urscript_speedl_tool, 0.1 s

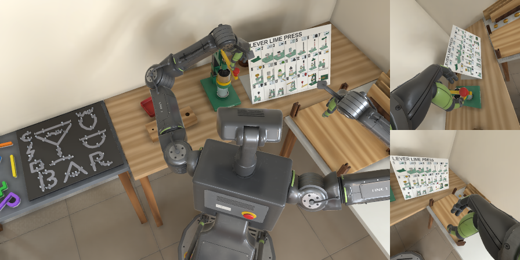R 440 948 713, -20 97 16, 61 -1 79, 30, tips 15 24 124, 24 70 125, 7 69 125, -10 41 66, -22 39 60. L 144 957 956, -7 100 4, -66 -2 -75, 47, tips 15 -16 124, 24 -78 125, 6 -78 125, -10 -40 62, -21 -39 56. Base. Camera 1309, -2 83 56, 100 3 0

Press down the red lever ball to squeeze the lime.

speedl(in_tool([0.000, 0.000, 0.000, 0.00, 0.00, 0.00]), a=5) # right
rq_move(176) # right
set_thumb([0.000, 0.000, 0.000]) # right
set_index([0.000, 0.000, 0.000]) # right
set_middle([0.000, 0.000, 0.000]) # right
set_ring([0.000, 0.000, 0.000]) # right
set_little([0.000, 0.000, 0.000]) # right
speedl(in_tool([0.004, 0.003, -0.063, 0.00, 0.00, 0.00]), a=5) # left
rq_move(130) # left
set_thumb([0.000, 0.000, 0.000]) # left
set_index([0.000, 0.000, 0.000]) # left
set_middle([0.000, 0.000, 0.000]) # left
set_ring([0.001, -0.004, 0.010]) # left
set_little([0.000, 0.000, 0.000]) # left
set_base([0.000, 0.000, 0.00])
